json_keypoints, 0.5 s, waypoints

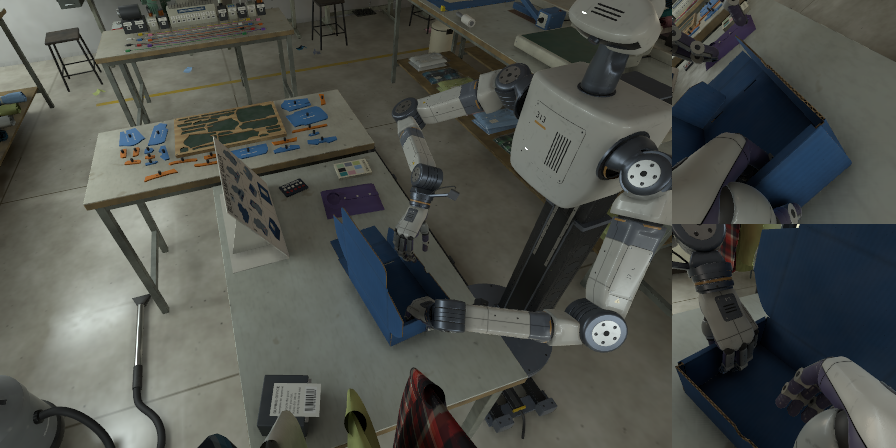R 445 -24 912, -13 32 -94, 92 38 0, 42, tips 15 19 124, 21 75 125, 4 75 125, -13 76 122, -27 77 109. L 499 145 804, 0 7 -100, 4 100 7, 3, tips 17 -40 123, 20 -58 125, 3 -57 124, -11 -56 121, -28 -54 109. Base. Camera 901 610 1799, -22 -67 -71, -94 34 -4
{"right": {"points": [460.8, -62.1, 1024.9, 416.8, -36.0, 912.1, 473.8, -12.3, 912.2], "thumb": [15.0, 18.6, 124.3], "index": [20.9, 75.1, 125.2], "middle": [3.7, 75.5, 125.3], "ring": [-12.9, 75.6, 121.5], "little": [-27.2, 77.1, 108.9]}, "left": {"points": [499.0, 137.0, 923.5, 499.7, 156.1, 804.5, 498.7, 133.5, 803.1], "thumb": [17.0, -39.7, 123.1], "index": [20.4, -58.0, 124.9], "middle": [2.9, -56.8, 124.1], "ring": [-11.3, -55.7, 121.0], "little": [-27.8, -54.3, 109.1]}, "base": [0.0, 0.0, 0.000]}

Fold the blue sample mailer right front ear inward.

{"right": {"points": [462.0, -75.0, 1025.1, 417.0, -49.9, 912.3, 473.9, -24.6, 912.5], "thumb": [14.6, 18.1, 124.3], "index": [20.9, 75.4, 125.3], "ring": [-12.9, 74.9, 121.5], "little": [-27.7, 76.8, 108.9]}, "left": {"points": [494.5, 125.4, 923.5, 494.5, 143.5, 804.4, 494.1, 123.6, 803.1], "thumb": [19.2, -75.8, 102.1], "index": [19.5, -32.0, 112.0], "middle": [4.3, -45.8, 118.5], "ring": [-11.1, -53.9, 120.3], "little": [-27.9, -54.3, 109.1]}, "base": [0.7, 23.3, -0.025]}
